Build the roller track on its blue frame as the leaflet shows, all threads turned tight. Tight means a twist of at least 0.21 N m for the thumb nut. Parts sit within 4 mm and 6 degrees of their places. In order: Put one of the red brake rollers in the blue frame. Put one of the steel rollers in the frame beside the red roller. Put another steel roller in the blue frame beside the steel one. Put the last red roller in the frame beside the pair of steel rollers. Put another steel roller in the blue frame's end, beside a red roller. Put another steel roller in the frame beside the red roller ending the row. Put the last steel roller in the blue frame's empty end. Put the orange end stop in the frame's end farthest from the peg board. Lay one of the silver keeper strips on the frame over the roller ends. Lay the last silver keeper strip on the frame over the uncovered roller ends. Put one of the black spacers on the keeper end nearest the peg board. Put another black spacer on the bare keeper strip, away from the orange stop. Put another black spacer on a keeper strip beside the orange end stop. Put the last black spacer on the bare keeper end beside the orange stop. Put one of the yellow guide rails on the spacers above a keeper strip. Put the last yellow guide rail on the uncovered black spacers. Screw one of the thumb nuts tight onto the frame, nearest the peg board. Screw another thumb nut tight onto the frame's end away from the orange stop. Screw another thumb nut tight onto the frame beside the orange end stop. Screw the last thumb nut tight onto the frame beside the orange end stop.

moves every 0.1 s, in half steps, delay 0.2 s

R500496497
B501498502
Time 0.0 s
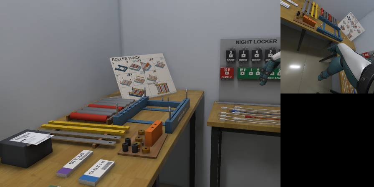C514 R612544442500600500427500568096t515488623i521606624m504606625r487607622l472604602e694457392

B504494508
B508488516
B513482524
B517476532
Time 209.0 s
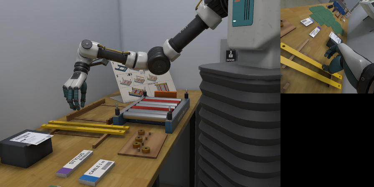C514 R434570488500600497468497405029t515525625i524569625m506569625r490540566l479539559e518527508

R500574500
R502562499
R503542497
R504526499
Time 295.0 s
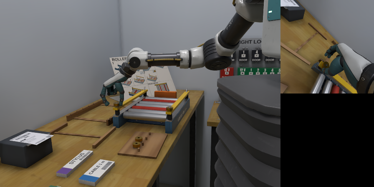C514 R465570502497600501402497518047t514510625i524572625m507573625r490540566l478539559e565521471

R479498534500478500500t499516499
R504496539500478500500t495513499
R527496532501478502500t490508499
R542498509501478502500t491501500
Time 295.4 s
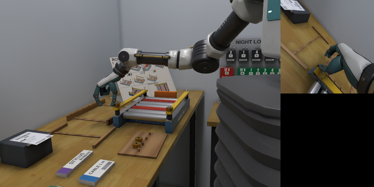C514 R459570505497600500400497505034t524524624i524572625m507573625r490540566l478539559e557521468

R545498485500478500500t493497500
R533496462500478500500t496494501
R514496449500478500500t499492501
R489496449499478498500t504493501
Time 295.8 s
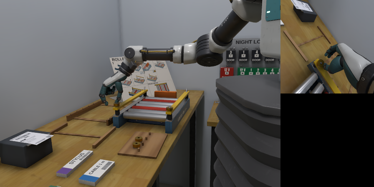C514 R467571507497600500401497490028t511530623i524572625m507573625r490540566l478539559e562516474

R469496458499480498500t509498501
R455496478498480501500t512505501
R453498498498478501500t511514500
R463498518498478501500t505522499
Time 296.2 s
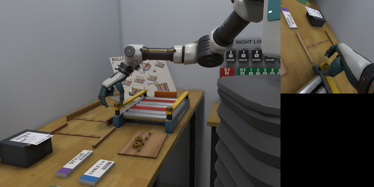C514 R465570500498600500404498474054t514504625i524572625m507573625r490540566l478539559e559518472

R479498531498478501500t497527499
R504496536501476502500t492526498
R523496530503476503500t484523498
R538496517503476503500t479515499
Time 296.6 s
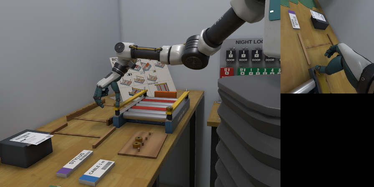C514 R462571502498600497409497460037t540520623i524572625m507573625r490540566l478539560e546516468

R550498497500478500500t482498502
R549496493500484500500t482488504
R541492502t483478506
Rt485469508
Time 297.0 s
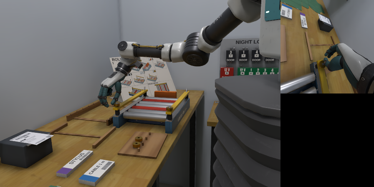C514 R466571503496600497414496448008t519550616i524572625m507573625r490540566l478539560e551515471

R521490516t487461509
R518490519t489454509
Rt490447508
Rt491441506
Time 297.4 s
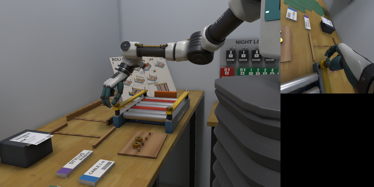C514 R468571501496600496416495446005t514552615i524572625m507573625r490540566l478539560e555514473

Rt493439505
R525490523t494440505
R528486524
R529480525t496443504
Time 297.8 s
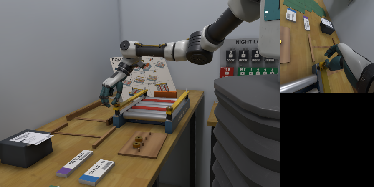C514 R467570501495600496416493446011t514546618i524572625m507573625r490540566l478539560e555514473

R532474525t498444503
R526486518t498453500
Rt502508500
Rt502524502
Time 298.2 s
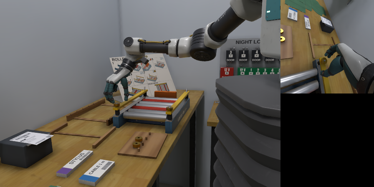C514 R473567506496600498415496447064t512493623i524572625m507573625r490540566l478539560e558511476

Rt502525501
Rt502514500
hold
hold
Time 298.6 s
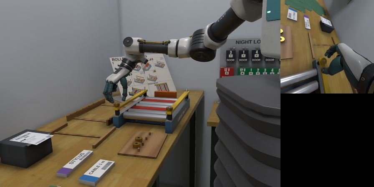C514 R471567504497600498415496447041t514517625i524572625m507573625r490540566l478539560e557511475

hold
hold
R502502496
R502510496
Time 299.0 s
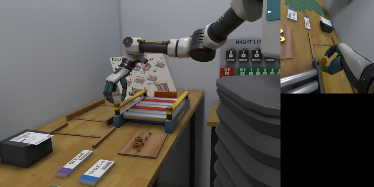C514 R471567505497600498415496447037t515521625i524572625m507573625r490540566l478539560e556511475

R503516497501500502500
R503514497
R503506497
hold
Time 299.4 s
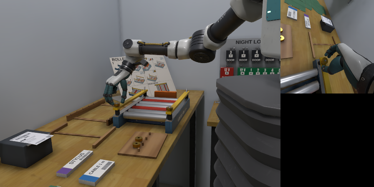C514 R471569505496600498415496447037t515521625i524572625m507573625r490540566l478539560e556512474

R502496499
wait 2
R489496475
R477498454
R469498451502500499500
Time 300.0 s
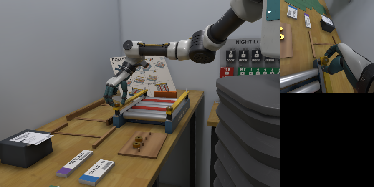C514 R471570505496600498415496447037t515521625i524572625m507573625r490540566l478539560e556513474

R465496464t500504499
R459496485t499509499
R455496506t496513498
R468496530t492512498
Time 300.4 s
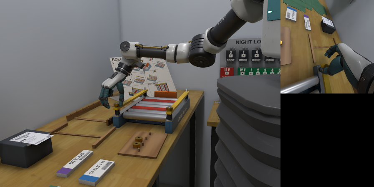C514 R466571497497600499415497447045t520512625i524572625m507573625r490540566l478539560e551517470

R485496544t490510499
R514498541t491502499
R532496525t498497501
R545492504t500495501
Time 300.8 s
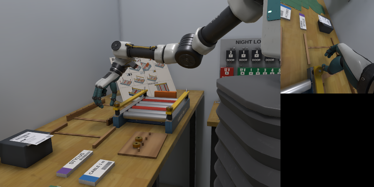C514 R460571503497600498415497447031t515526623i524572625m507573625r490540566l478539560e541514467

R545492482t502495501
R531494463
R513498450t504499500
R488496452t506502500
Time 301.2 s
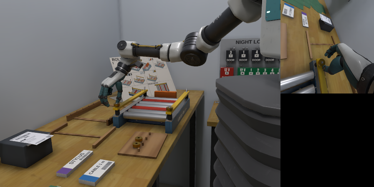C514 R467570504497600499415497447035t511522624i524572625m507573625r490540566l478539560e550514471

R469496463t506506500
R456496488t504508500
R454496510t500509499
R466496531t496507499
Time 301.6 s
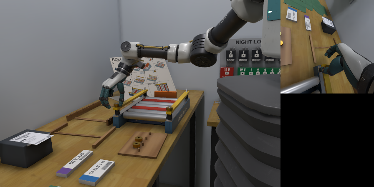C514 R467571497497600499415497447042t518515625i524572625m507573625r490540566l478539560e555516472

R487498543500500500500t493503499
R512498539t494500500
R532496525t496498500
R545492504t499497501
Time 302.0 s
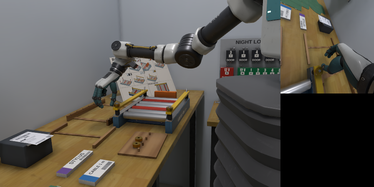C514 R460571502497600498415497447032t518526624i524572625m507573625r490540566l478539560e542515467

R545494482t500496501
R530496461
R513496450t504498500
R488496452t506501500
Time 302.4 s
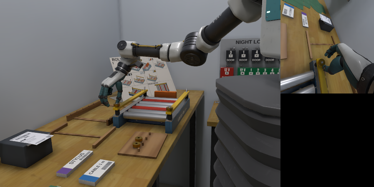C514 R468571504497600499415497447036t511521624i524572625m507573625r490540566l478539560e554514472

R469496463t506505500
R456496488t504508499
R454496510t500510499
R466496531t496510499
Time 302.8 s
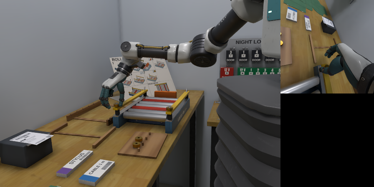C514 R466571496497600498415497447043t519515625i524572625m507573625r490540566l478539560e552517470

R484496543t490508499
R511498541t491501500
R530496527t494498500
R545494507t498496501
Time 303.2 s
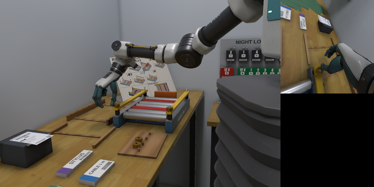C514 R460570502497600498415497447031t519527624i524572625m507573625r490540566l478539560e542515467

R549494487t500496501
R541496484
R529496494498500501500t503498500
R514494501
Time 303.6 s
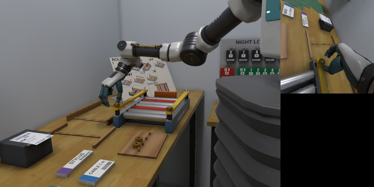C514 R467571505497600499415497447035t512523624i524572625m507573625r490540566l478539560e550514471

hold
hold
hold
hold
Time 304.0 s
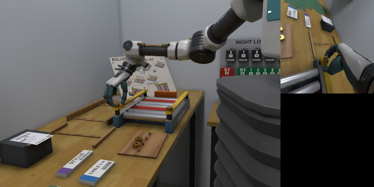C514 R471571504496600498415496447037t515521624i524572625m507573625r490540566l478539560e556513474

Rt500512500i500489500m500488500
hold
Rt500511500i500489500m500489500
Rt501507498i499497499m499497498l500500499
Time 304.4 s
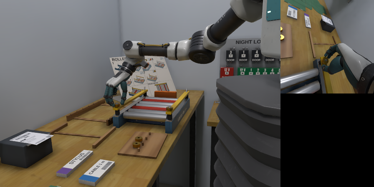C514 R471571504496600498415496447026t515526625i524567626m507567626r490540566l478539560e556513474

Rt502521491i498491496m499492494r500500497l501500498
Rt504533485i497486494m499486492l501500497
R503498500500516500500i498484494r500500497
R503496500500544500500i498483494m499485493r500500497l501501497
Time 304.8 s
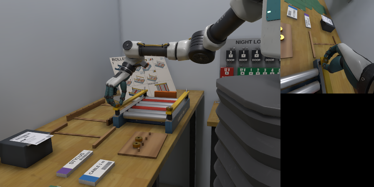C514 R471571504496600498415496447019t515531623i523566625m506565625r490540563l479539558e556513474

R504496499501564502500r500500497
R505496496501568502500m499484493r500500497l500500498
R503496497501566502500r500500497l500500498
R502496499500564500500
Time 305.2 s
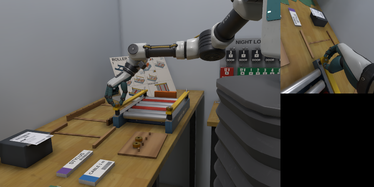C514 R471571504496600499402496481018t512532623i524565625m506566625r490540560l479540554e568511477

R502496499500564500500t509530486m498482492r500501498l500501498
R502496499501566502500
R502496499501572502500
R502496499500582500500t512529487r499501499l500501499
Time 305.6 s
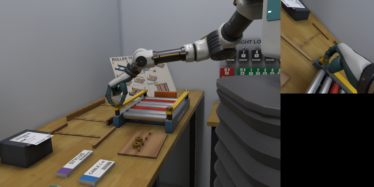C514 R471571504496600500402496519017t510533623i525564625m505566625r491541558l479540552e574512477

R500496500502588499500
R500496500502594499500
R503496500502594499500t514528487i495485494m501483492r500501499
R503496500502596499500
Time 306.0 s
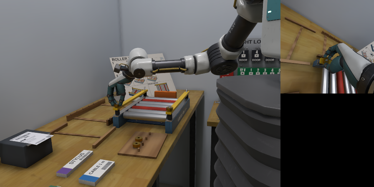C514 R471571503496600503432496573015t509534622i526563625m504565625r490542557l478541551e569528465

R503496500502584499500
R504494499502550499500t515529486i496485494r500501499
R506494498
Rt518530486
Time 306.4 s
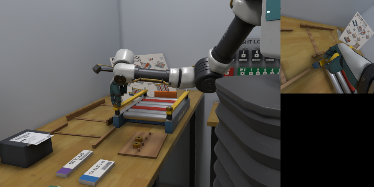C514 R471571503498600504477495597016t508533622i524563625m507565624r490542556l478541551e555536453

hold
Rt514526489i497485495m499486494
Rt506511497i498494498m499494498
Rt499499500i500501500m500501500
Rt500497500i500503500m500503500
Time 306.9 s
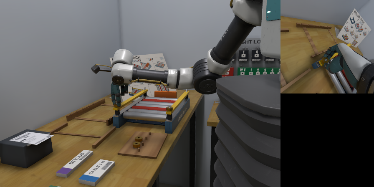C514 R471571503498600505478495597016t510533622i525564625m507565624r490543556l478541551e554536452

Rt500495500i500504500m500504500
Rt503490501i499507500m500507500r500499504l500500502
Rt504491501i498507500m500505500r500499503l500499503
Rt505494501i499503500m500502500r500498507l501498506
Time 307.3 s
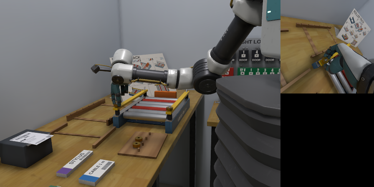C514 R471571503498600505479495598025t509529622i525568625m507569625r490543556l478541551e554536452

Rt503498501r500499504
R494484500500498500500r500500504l500500503
R483468499500492500500r500500502l500500502
R451466497499472498500t501500500r500500502l500500502
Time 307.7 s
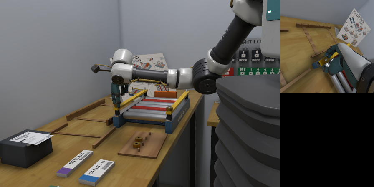C514 R471571503498600504479495598036t514521624i524573625m507572625r490541562l479539557e554536452

R420482492499448498500r500500502
R424494462499430498500r500500502
R456496430499424498500r500499501
R502498407499430498500r500499501
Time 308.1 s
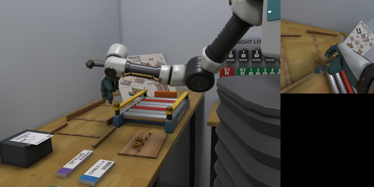C514 R460566502499600503455497589036t515521624i524573625m507572625r490541565l478539559e547534452

R534496398498440501500
R558498398497454500500
R565498400497462500500
R568498403499466498500
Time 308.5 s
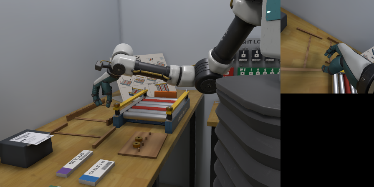C514 R460566484498600502421497561036t515521624i524572625m507572625r490540566l478540559e556536453

R570498404499468498500
R571498408499472498500
R574500408497474497500
R574506411497476497500
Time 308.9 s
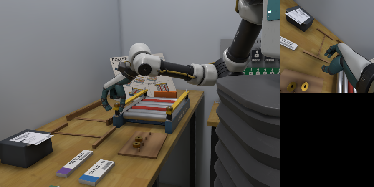C514 R474566466498600502409498541036t515521624i524572625m507572625r490540566l478540559e573536457

R569516418499480498500
R555538435499484498500
R538558455499488498500
R517562477
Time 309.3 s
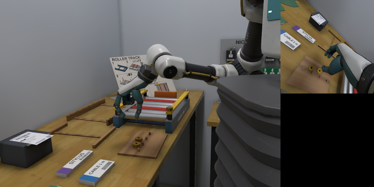C514 R489570448499600501403499525036t515521624i524572625m507572625r490540566l478540559e591538452

R505556490
R499534496
hold
hold
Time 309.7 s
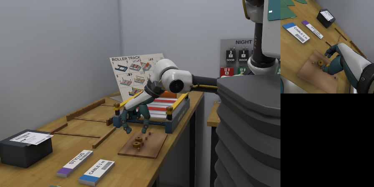C514 R492581445500600500403500523036t515521624i524572625m507572625r490540566l478540559e595543442

R499496498
hold
R499502498
R500514500
R500528500
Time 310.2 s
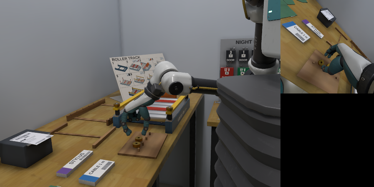C514 R492581445500600500403500523036t515521624i524572625m507572625r490540566l478540559e595543442

R500542500
R499544498
R500532500
R499518498
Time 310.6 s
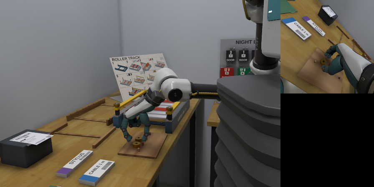C514 R492588445500600500403500523036t515521624i524572625m507572625r490540566l478540559e595545439

hold
hold
hold
hold
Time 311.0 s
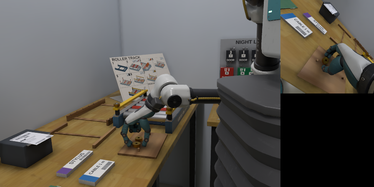C514 R492591445500600500403500523036t515521624i524572625m507572625r490540566l478540559e595546436

hold
R497500500
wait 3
Rt500509500i499492500m500491500
Rt500511500i499489500m500489500
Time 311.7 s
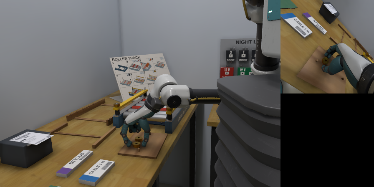C514 R491592446500600500403500523036t515521624i524572625m507572625r490540566l478540559e595546436

Rt500510500i500489500m500490500
Rt501504499i500499500m499499500r500500499
Rt502512496i499497498m499498498r500500497l500500498
Rt502520493i498493497m499494496
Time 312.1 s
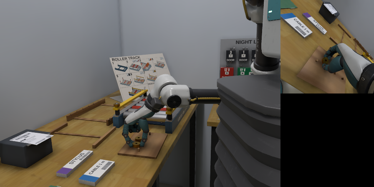C514 R491592446500600500403499523021t515528625i524564626m507563626r490540566l478540559e595546437

Ri499491497m500492496r500500497l501500497
R499496498t501518495i499488497m500491497r500500497
R499492498r500500497l501501498
R499482498r500500497l500501498
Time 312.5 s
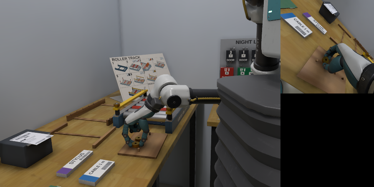C514 R491592446500600500403500523018t515531623i524566625m506563624r490540562l479540556e595546436

R500474497t501518494r500500497l500500498
R500472497l500500498
R497476497r500501498l500501498
R497484497499500498500
